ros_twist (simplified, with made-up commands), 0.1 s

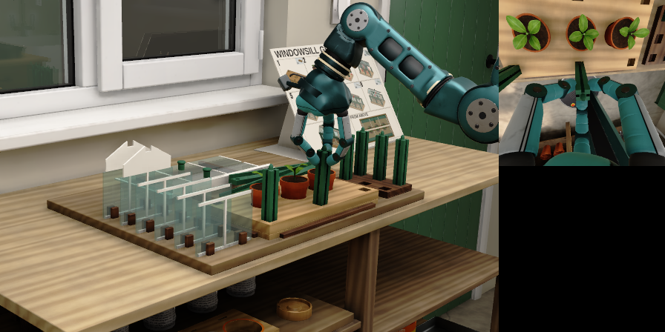R 455 -239 1041, -7 -19 -98, -94 -31 12, 17, tips 0 -18 152, 16 9 152, -13 7 151. Base. Camera 534 1150 1380, 4 -97 -25, -100 -5 3

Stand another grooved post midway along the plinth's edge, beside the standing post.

twist: {linear: {x: 0.000, y: -0.047, z: -0.012}, angular: {x: 0.42, y: 0.04, z: 0.00}}
gripper: {position: 0.002}
thumb: {thumb_x: 0.000, thumb_y: 0.000, thumb_z: 0.000}
index: {index_x: 0.000, index_y: 0.000, index_z: 0.000}
middle: {middle_x: 0.000, middle_y: 0.000, middle_z: 0.000}
cmd_vel: {linear: {x: 0.000, y: 0.000}, angular: {z: 0.00}}
